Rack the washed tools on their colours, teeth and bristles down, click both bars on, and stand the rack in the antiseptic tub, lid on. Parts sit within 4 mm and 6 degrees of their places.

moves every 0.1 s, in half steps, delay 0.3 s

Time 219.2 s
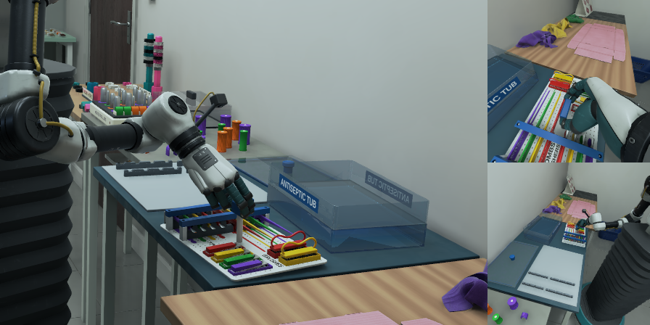C514 R506614625544585530549505413039t510519624i524572625m507573625r490540561l479540555e414572578

R498476501
R498484501t509522495m499490497r500501498l500501498
hold
R497490503
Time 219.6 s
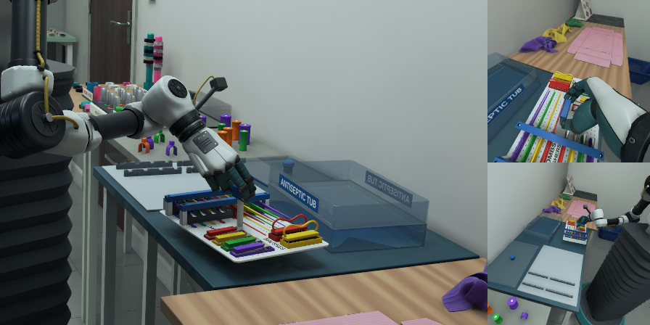C514 R506606625544585530549505413039t512519624i524572625m506573625r490541558l478541553e417570575

hold
hold
hold
R497492503501500502500
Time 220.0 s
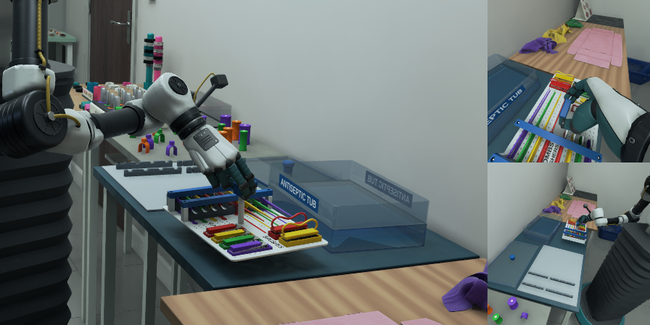C514 R506606625544585530549505413039t513519624i524572625m506573625r490542556l478542551e417570575

R495492504
hold
hold
hold
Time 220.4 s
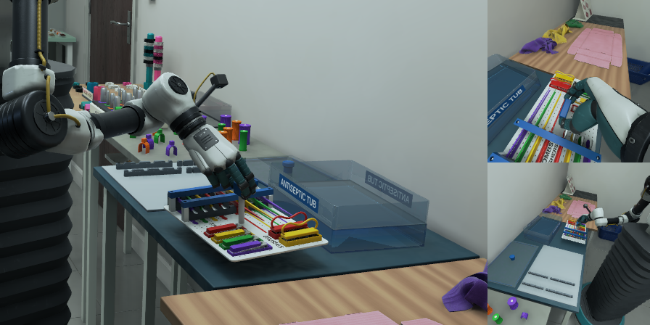C514 R506606625544585530549505413039t513519624i524572625m506573625r490542556l478542551e417570575

R498488504503500500500
R498482504
R498470501t509522495r500501500
R498460501
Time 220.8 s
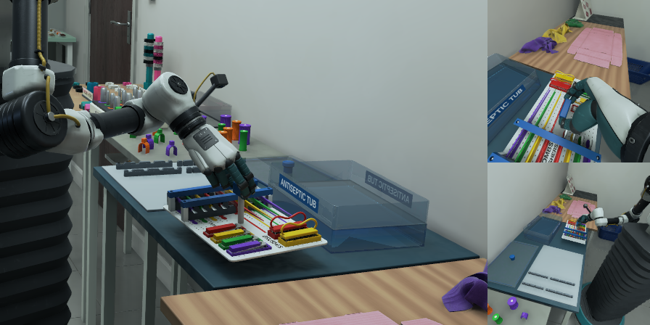C514 R506606625544585530549505413039t513519624i524572625m506573625r490542556l478542551e417570575

R504450507
R509442514500502500500
R521438525500506497500
R533440533500508497500
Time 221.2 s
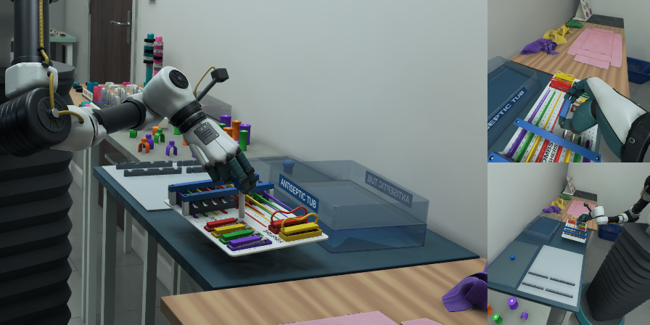C514 R506601625544584530549506413039t515518625i524572625m506572625r490543556l478542551e421568573

R546448545500508497500
R556452552500510497500
R563462557500510497500
R568466560502510496500
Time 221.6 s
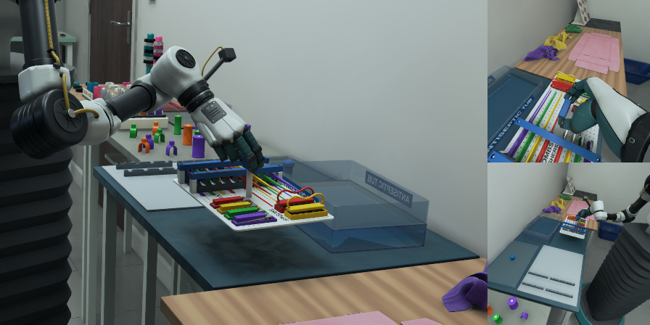C514 R512591630546584528546505411039t515518625i524573625m506572625r490543556l478542551e428573583

R571472563500508497500t506522495
R574476563500508497500
R574480563502506499500
R571484560502506499500
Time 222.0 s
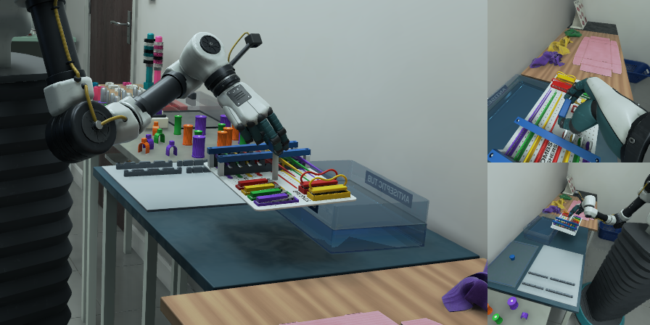C514 R525585641550583525540504408039t515518625i524573625m506572625r490543556l478542551e437578606

R567486559503504500500
R565488555
R561490551503500500500
R556494545504498502500
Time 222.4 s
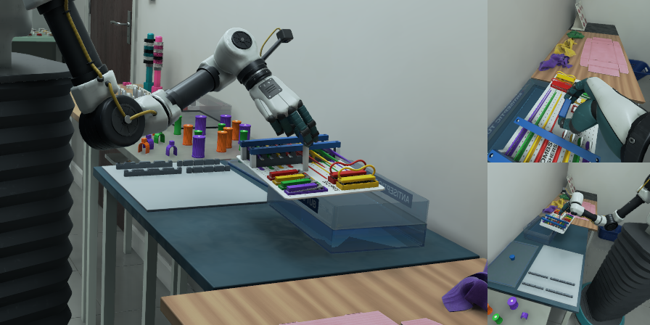C514 R539584651551583522536503407039t515518625i524573625m506572625r490543556l478542551e445576622

R549496540503496503500
R541498533503496503500
R532500528503496503500
R522504520
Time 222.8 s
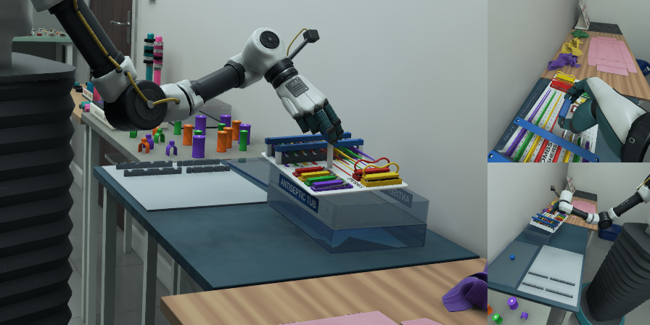C514 R554585663549584523536504407039t515518625i524573625m506572625r490543556l478542551e455568638

R510502512503498500500t505522495m500491497
R502500506503498500500
R498494501
hold
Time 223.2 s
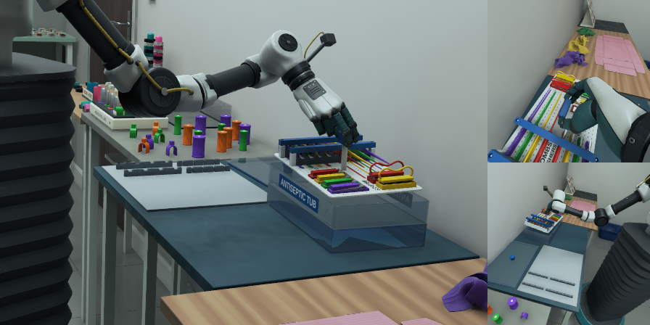C514 R560588668547585524538505408039t515518625i524573625m506572625r490543556l478542551e459564643

hold
hold
hold
hold
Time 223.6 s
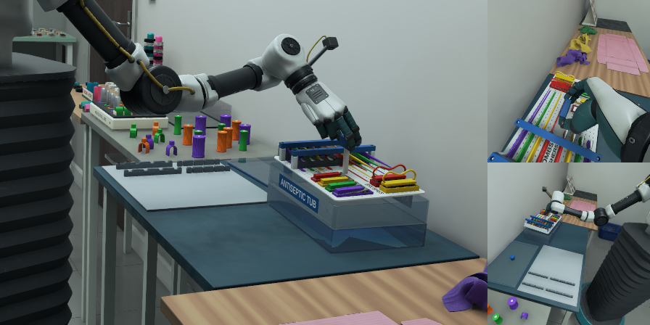C514 R561589669547585525539506408039t514518625i524572625m506572625r490543556l478542551e459564643

R493488498
R492486496
hold
hold
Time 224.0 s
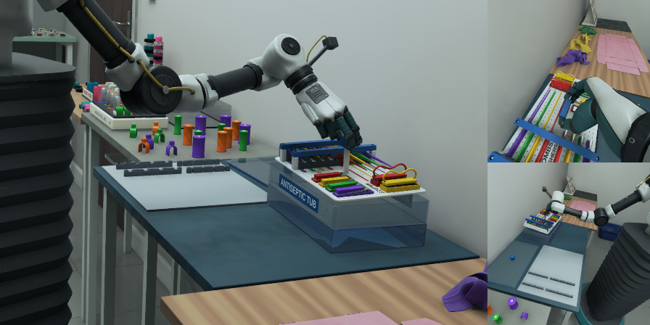C514 R561589669547585525538506408039t514518625i524572625m506572625r490543556l478542551e459564643

hold
hold
hold
hold
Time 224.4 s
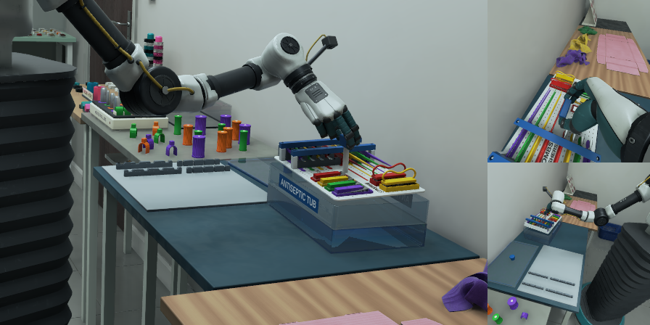C514 R561588668547585525538506408039t514518625i524572625m506572625r490543556l478542551e458565642

hold
hold
Rt507522495i498490498
R496490498
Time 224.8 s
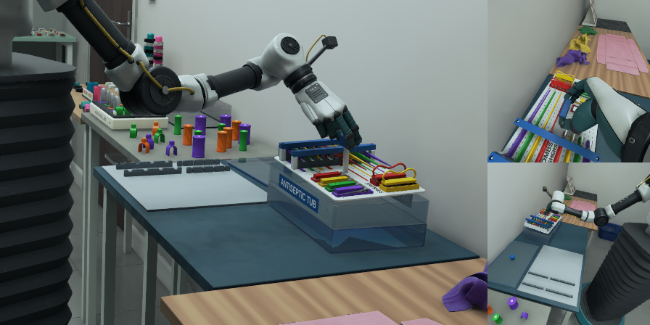C514 R561588668547585525538506408039t514518625i524572625m506572625r490543556l478542551e458565642

R496494498
R495498497500498500500
R493506498
R494514499
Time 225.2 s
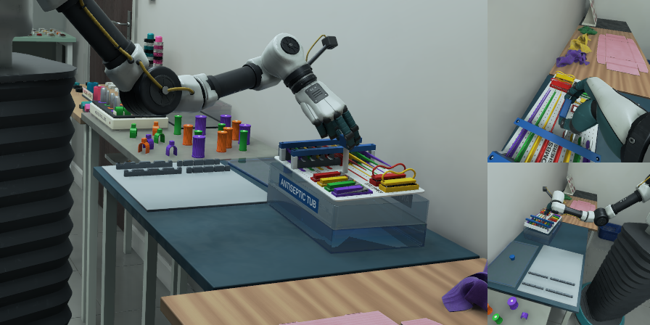C514 R561589668547585525539506408039t514518625i522573625m506572625r490543556l478542551e458565642

R494526499
R494532499
R494538499
R497536500
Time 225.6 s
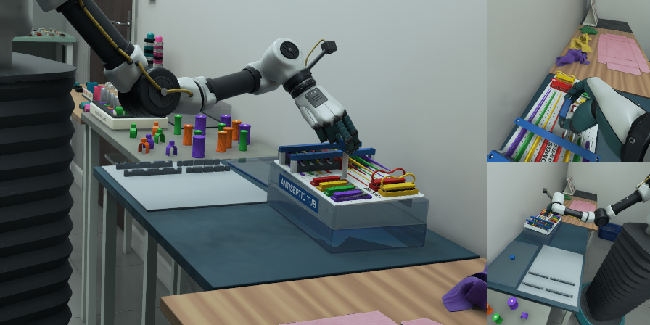C514 R561592668547585525539505408039t514518625i522573625m506572625r490543556l478542551e457566642

R496536498
R496532498
R494530499
R494528499
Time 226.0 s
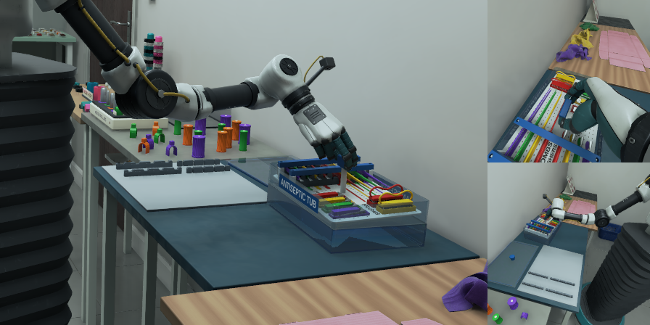C514 R561602668547585525539505408039t514518625i522573625m506572625r490543556l478542551e456566642

R494528499
R494524499
R496522501
R496516501
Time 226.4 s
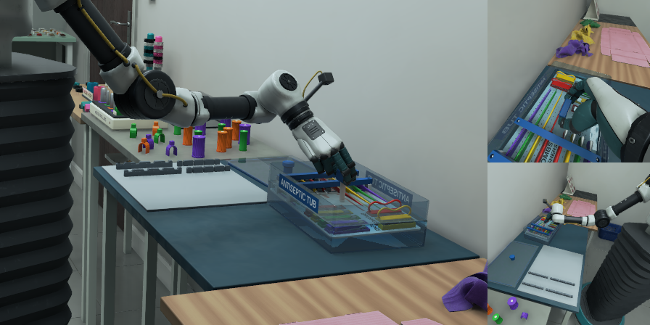C514 R561609668547585525539505408039t515518625i522573625m506572625r490543556l478542551e456567642

R498508501
R498502501
R500498503500502500500
R498498501
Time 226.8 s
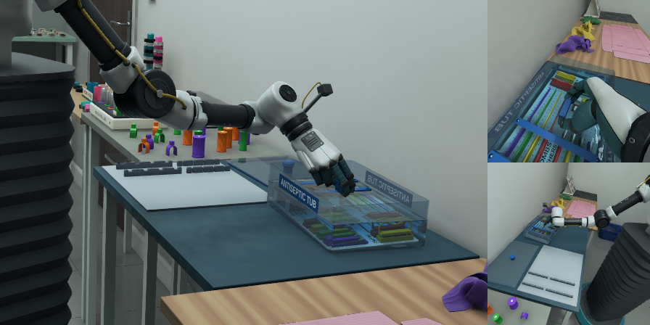C514 R561615668547585525540505408039t515518625i523573625m506572625r490543556l478542551e456566643

R498496501500500500500
Rt505522495i500490498
hold
hold
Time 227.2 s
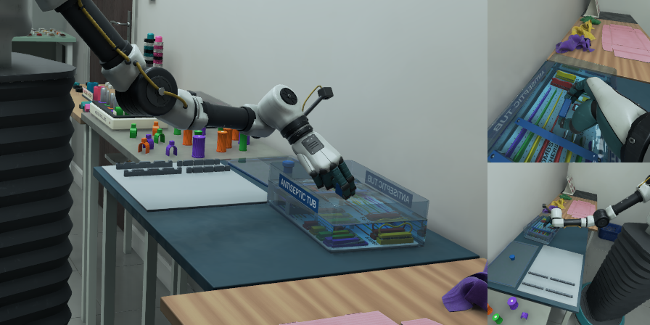C514 R561616669547585524539505408039t515518625i523573625m506572625r490543556l478542551e457565645

hold
hold
R499494498
hold
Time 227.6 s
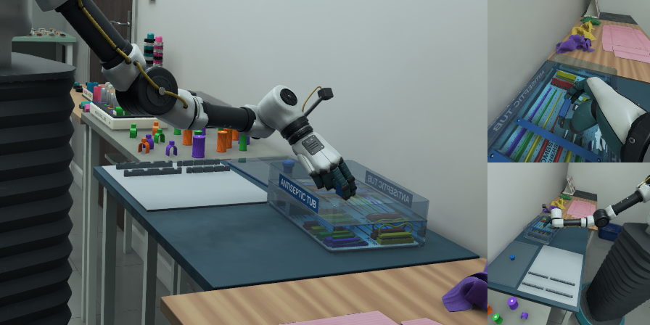C514 R561616669547585524539504408039t515518625i524573625m506572625r490543556l478542551e457565645

hold
hold
R497496500500500500500t503517497i499493499m500493498
R497494500t501506499i500497499m500498499
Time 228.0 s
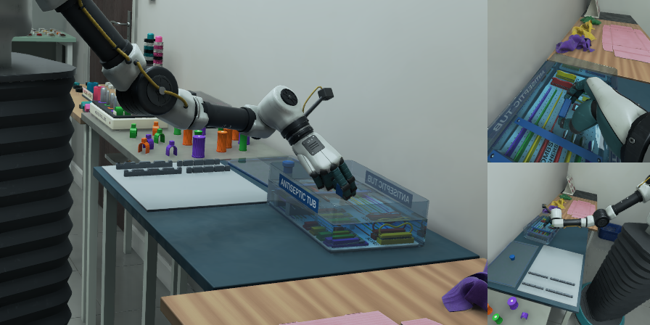C514 R561616669547585524539504408039t515518625i524572625m506572625r490543556l478542551e457565645

Rt500499500i500501500m500501500
R497492500t500497500i500503500m500503500
R497482500t500496500i500505500m500505500
R496470501500498500500t500494500i500507500m500508500r500500503l501498504
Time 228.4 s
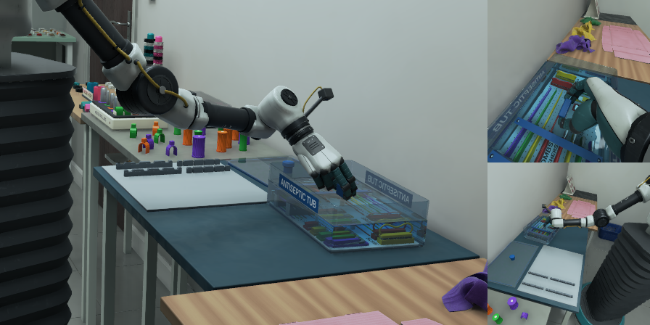C514 R561616669547585524539504408040t515517625i524573625m506573625r490543556l478542551e457565645

R497464500495486504500t500497500m500506500r500499504l500499503
R499464498492472509500m500503500r500498507l500498505
R502468499486456514500t500501500l500500503
R503472500481442518500r500501503l500500503
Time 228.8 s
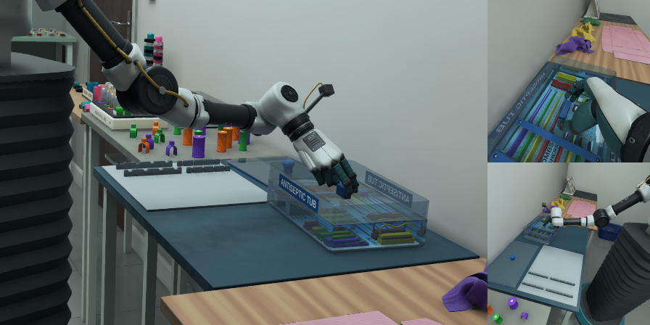C514 R562613669547585524540504408050t515513625i524578625m506578625r490543557l478541552e457565644

R503474500479434518500r500500502l501500502
R503474500477432516500
R503474503476434512500l500500501
R504474505475434511500r500499501l500500501
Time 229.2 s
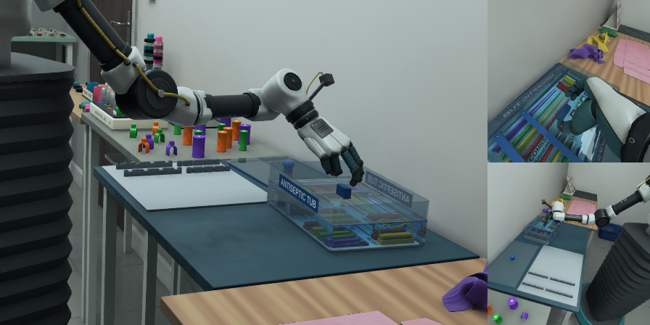C514 R562607669529592528567501426054t515512625i524581625m506581625r490541564l478540557e458566637

R501478504474434509500
R501478504474434506500
R498480504475440505500l500499501
R500482503478448502500
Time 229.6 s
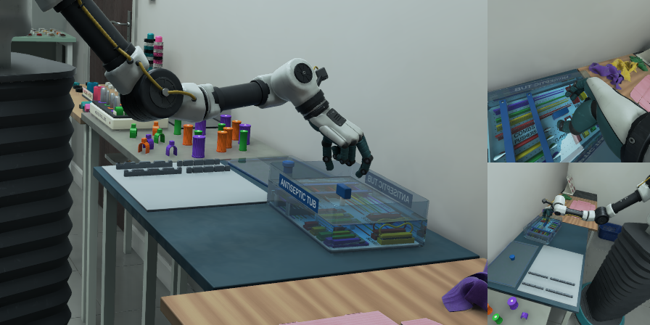C514 R562603669509597521593499463054t515512625i524581625m506581625r490540565l478540559e462564633

R497486503483458501500
R498490501486466499500
R498492501492476499500
R498496501494484499500
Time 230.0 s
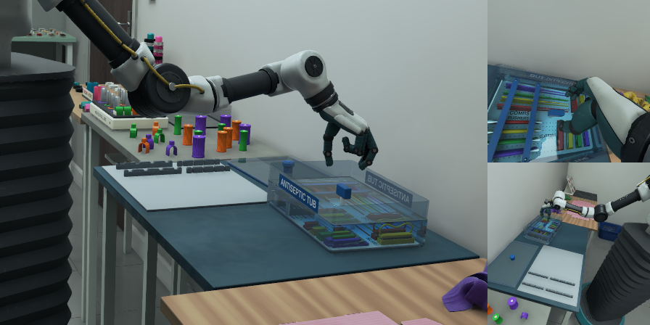C514 R562600669500600506600500502054t515512625i524581625m506581625r490540566l478539560e465562632

R496496501497492500500
hold
hold
hold
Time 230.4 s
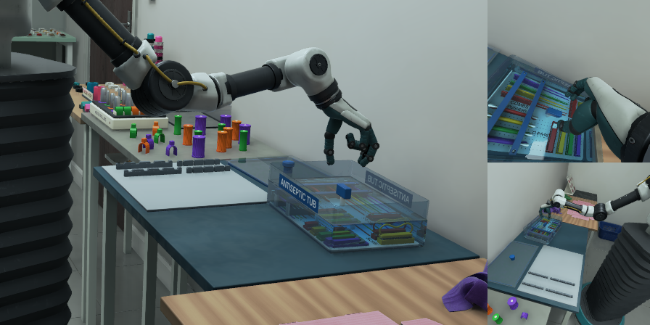C514 R562600669500600500598500518054t515512625i524581625m506581625r490540566l478539560e465561632

B500501500
B503508498
R497496500 B508520495
B515535491
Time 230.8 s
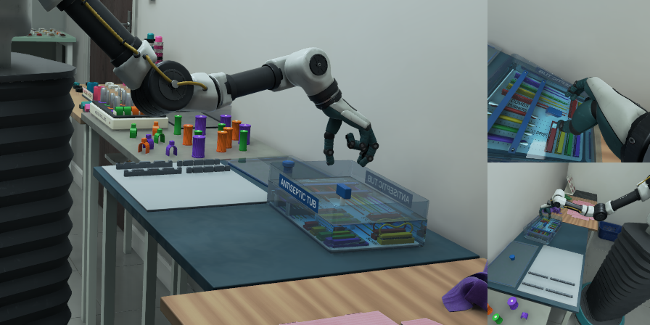C514 R562600669500600500598500518054t515512625i524581625m506581625r490540566l478539560e465562632

B519547489
B522554487
B523557487
B522553487
